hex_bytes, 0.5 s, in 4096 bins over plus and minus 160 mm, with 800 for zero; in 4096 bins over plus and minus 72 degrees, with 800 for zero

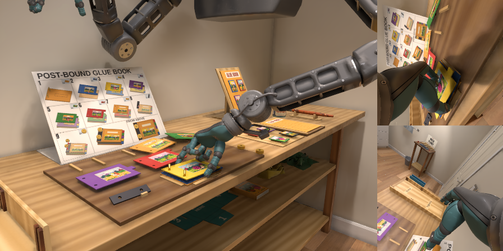R -331 -100 831, 0 100 0, -69 0 -73, 96, tips 15 -12 123, 21 106 124, 4 106 125, -13 107 122. L 25 309 752, -44 77 -45, 64 -8 -76, 56, tips 14 -8 124, 21 -42 64, 3 -116 124, -10 -41 66. Base. Camera 333, 0 24 97, 100 0 0

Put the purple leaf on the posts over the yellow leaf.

8008008008008008000008008008008008008008008008008008008008028017FA80080080055380981E8008008008007FE7947E0800800800800800800
